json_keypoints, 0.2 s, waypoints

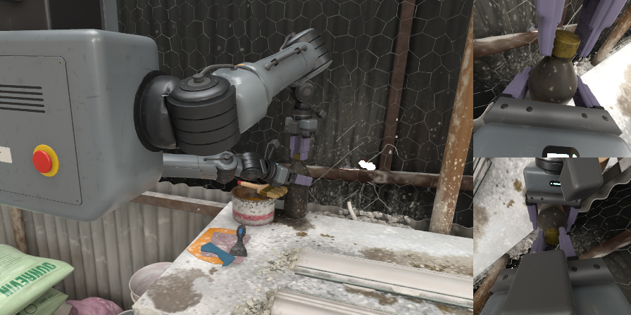R 640 -304 214, 0 0 -100, 48 88 -1, 29. L 647 -311 135, 70 -64 -31, -68 -74 0, 79. Base. Camera -427 -467 498, 91 32 -27, 34 -94 2
{"right": {"points": [641.0, -303.8, 333.6, 628.9, -325.7, 213.8, 652.0, -283.0, 213.5]}, "left": {"points": [563.0, -233.5, 171.9, 613.6, -347.0, 134.6, 680.5, -274.3, 134.7]}, "base": [0.0, 0.0, 0.000]}

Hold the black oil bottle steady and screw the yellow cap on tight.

{"right": {"points": [641.3, -303.7, 330.6, 624.8, -315.2, 210.7, 656.4, -292.6, 210.5]}, "left": {"points": [563.0, -233.7, 172.3, 615.4, -345.1, 134.8, 678.4, -276.5, 134.6]}, "base": [-0.1, 0.0, 0.000]}
